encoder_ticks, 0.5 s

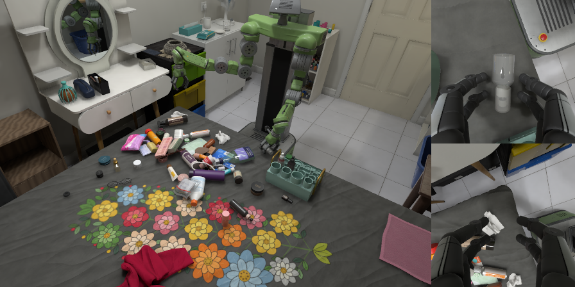R joints 50 5 84 23 122 146 -89, 390 -564 195, 0 0 -100, -94 33 0, 47, tips 19 -32 146, 18 31 146, -18 32 147, -18 -32 146. L joints 13 -32 82 45 59 -130 12, 416 222 24, -11 -23 -97, -92 40 0, 54, tips 18 35 147, 18 -35 147, -18 -35 147, -18 35 147. Torso joints 416. Base. Camera 1760 779 1163, -64 -46 -62, -61 79 3
2616,2100,3004,2314,3432,3709,1033,47,19,-32,146,18,31,146,-18,32,147,-18,-32,146,2197,1689,2976,2556,2722,568,2187,54,18,35,147,18,-35,147,-18,-35,147,-18,35,147,416,0,0,2048

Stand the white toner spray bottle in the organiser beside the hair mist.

2616,2100,3004,2314,3432,3709,1033,47,19,-32,146,18,31,146,-18,32,147,-18,-32,146,2197,1689,2976,2556,2723,568,2188,36,18,24,147,18,-26,147,-18,-26,147,-18,25,147,416,0,0,2048
